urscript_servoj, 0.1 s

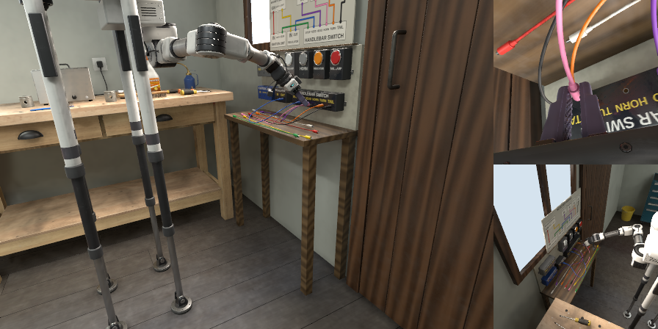R joints 86 94 -101 116 50 -59 70, 753 -272 874, 59 -27 -76, 43 91 0, 11. Torso joints 621. Base. Camera -113 -1271 1061, 46 82 -33, 86 -50 -5
servoj([1.5010, 1.6401, -1.7690, 2.0280, 0.8775, -1.0222, 1.2221])
rq_move(230)
set_torso([0.621])
set_base([0.000, 0.000, 0.0000])

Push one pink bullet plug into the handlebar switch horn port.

servoj([1.5044, 1.6440, -1.7770, 2.0015, 0.9488, -0.8931, 1.0337])
rq_move(255)
set_torso([0.620])
